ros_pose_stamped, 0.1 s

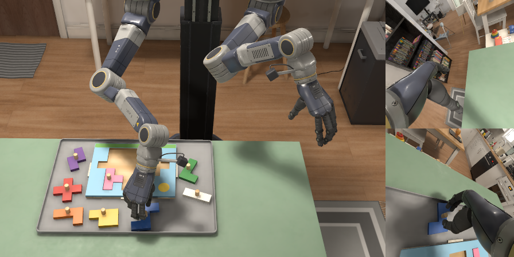R 657 -179 850, 0 0 -100, 93 -38 0, 30, tips 15 24 124, 24 69 125, 7 69 125, -10 41 66, -21 39 60. L 573 271 1119, 0 0 -100, -82 -57 0, 96, tips 15 12 123, 21 -106 124, 4 -106 125, -13 -107 122, -28 -104 102. Base. Camera 1437 -70 1990, -70 2 -71, 1 100 3
right_pose: {position: {x: 0.6574, y: -0.1791, z: 0.8498}, orientation: {x: 0.829, y: 0.559, z: -0.001, w: 0.000}}
right_gripper: {position: 0.0303}
right_thumb: {thumb_x: 0.0151, thumb_y: 0.0237, thumb_z: 0.1240}
right_index: {index_x: 0.0235, index_y: 0.0693, index_z: 0.1251}
right_middle: {middle_x: 0.0065, middle_y: 0.0687, middle_z: 0.1255}
right_ring: {ring_x: -0.0097, ring_y: 0.0406, ring_z: 0.0660}
right_little: {little_x: -0.0212, little_y: 0.0393, little_z: 0.0597}
left_pose: {position: {x: 0.5731, y: 0.2714, z: 1.1190}, orientation: {x: 0.887, y: -0.463, z: 0.001, w: 0.002}}
left_gripper: {position: 0.0960}
left_thumb: {thumb_x: 0.0151, thumb_y: 0.0120, thumb_z: 0.1231}
left_index: {index_x: 0.0211, index_y: -0.1057, index_z: 0.1242}
left_middle: {middle_x: 0.0040, middle_y: -0.1062, middle_z: 0.1253}
left_ring: {ring_x: -0.0125, ring_y: -0.1069, ring_z: 0.1215}
left_little: {little_x: -0.0281, little_y: -0.1044, little_z: 0.1022}
base: {forward: 0.0000, left: 0.0000, turn_left: 0.000}

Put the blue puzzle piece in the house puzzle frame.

right_pose: {position: {x: 0.6568, y: -0.1793, z: 0.8398}, orientation: {x: 0.830, y: 0.558, z: -0.001, w: 0.001}}
right_gripper: {position: 0.0242}
right_thumb: {thumb_x: 0.0150, thumb_y: 0.0259, thumb_z: 0.1240}
right_index: {index_x: 0.0235, index_y: 0.0654, index_z: 0.1255}
right_middle: {middle_x: 0.0065, middle_y: 0.0639, middle_z: 0.1255}
right_ring: {ring_x: -0.0098, ring_y: 0.0407, ring_z: 0.0658}
right_little: {little_x: -0.0208, little_y: 0.0390, little_z: 0.0593}
left_pose: {position: {x: 0.5733, y: 0.2714, z: 1.1189}, orientation: {x: 0.887, y: -0.463, z: 0.001, w: 0.002}}
base: {forward: -0.0001, left: 0.0000, turn_left: 0.000}
